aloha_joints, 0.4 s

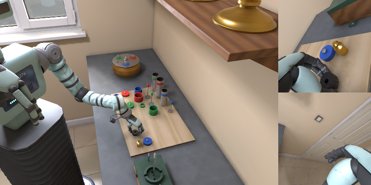R joints 124 67 -70 69 135 -121 73, 496 -263 632, 0 0 -100, 100 0 0, 81, tips 13 -10 103, 18 89 104, 3 90 105. L joints 16 14 -5 99 31 -90 46, 499 251 33, 0 0 -100, -99 -13 0, 29, tips 13 -18 104, 20 -59 106, 6 -59 105. Torso joints 352. Base. Camera 841 -446 920, -33 71 -62, 91 42 0
[0.281, 0.242, -0.092, 1.726, 0.536, -1.577, 0.803, 0.36, 0.013, -0.018, 0.104, 0.020, -0.059, 0.106, 0.006, -0.059, 0.105, 2.164, 1.169, -1.230, 1.211, 2.357, -2.114, 1.269, 1.00, 0.013, -0.010, 0.103, 0.018, 0.089, 0.104, 0.003, 0.090, 0.105, 0.352, 0.000, 0.000, 0.000]

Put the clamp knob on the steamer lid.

[0.269, 0.255, 0.034, 1.817, 0.580, -1.727, 0.873, 0.15, 0.013, -0.032, 0.102, 0.019, -0.051, 0.103, 0.005, -0.052, 0.103, 2.165, 1.170, -1.230, 1.212, 2.358, -2.115, 1.270, 1.00, 0.013, -0.010, 0.103, 0.018, 0.089, 0.104, 0.003, 0.090, 0.105, 0.352, 0.000, 0.000, 0.000]
